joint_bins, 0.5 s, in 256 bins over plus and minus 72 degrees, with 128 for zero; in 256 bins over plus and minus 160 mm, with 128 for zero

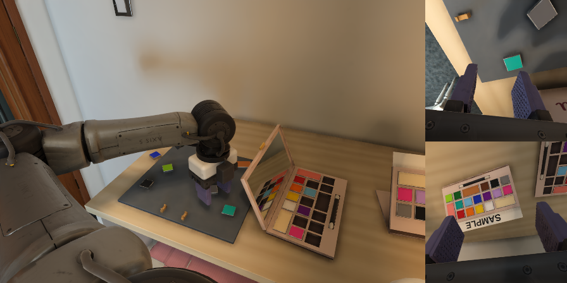R joints 111 22 -92 91 -70 96 -110, 515 -51 1088, 0 0 -100, 0 100 0, 94. L joints 75 75 -81 122 -95 88 111, 410 370 874, -1 0 -100, 90 -43 -1, 47. Torso joints 470. Base. Camera 11 182 1290, 76 36 -54, 41 -91 -3

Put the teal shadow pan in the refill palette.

128 128 128 128 128 128 128 255 123 121 122 121 120 120 177 127 129 128 128 128
